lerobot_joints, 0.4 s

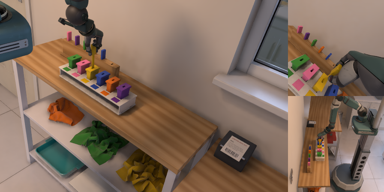R joints -11 54 124 -39 6, 520 109 187, 5 7 -100, 99 12 6, 11, tips 17 30 124, 16 68 125, 7 45 63. Torso joints 936. Camera -194 -680 737, 67 46 -58, 64 -75 15
{"j1.pos": -11.2, "j2.pos": 53.6, "j3.pos": 124.5, "j4.pos": -38.7, "j5.pos": 5.6, "grip.pos": 11, "thumb_x.pos": 16.9, "thumb_y.pos": 30.2, "thumb_z.pos": 123.8, "index_x.pos": 15.9, "index_y.pos": 67.5, "index_z.pos": 125.0, "middle_x.pos": 6.7, "middle_y.pos": 44.7, "middle_z.pos": 62.5, "t1.pos": 935.6}

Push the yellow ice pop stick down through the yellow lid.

{"j1.pos": -11.2, "j2.pos": 45.8, "j3.pos": 127.8, "j4.pos": -34.1, "j5.pos": 5.6, "grip.pos": 17, "thumb_x.pos": 15.8, "thumb_y.pos": 24.7, "thumb_z.pos": 123.7, "index_x.pos": 16.1, "index_y.pos": 68.7, "index_z.pos": 124.9, "middle_x.pos": 6.8, "middle_y.pos": 43.7, "middle_z.pos": 68.5, "t1.pos": 935.7}
